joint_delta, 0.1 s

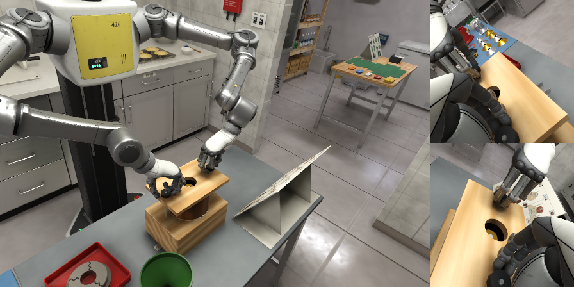R joints 70 56 -91 111 72 -30 5, 598 -103 251, 0 0 -100, 34 94 0, 34, tips 14 25 134, 26 76 135, 7 76 135, -11 43 70. L joints 72 51 -85 100 109 -44 -46, 600 99 251, -1 1 -100, 11 99 1, 35, tips 14 -25 134, 25 -76 135, 6 -76 136, -11 -43 71. Torso joints 888. Base. Camera 1096 -488 865, -53 64 -56, 72 68 10

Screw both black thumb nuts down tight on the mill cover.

R522478535436775441142501t500499500i500500500m500500500r500500500 L537535398581323652802501t500500500i500500500m500500500r500500501 T499 B500500500
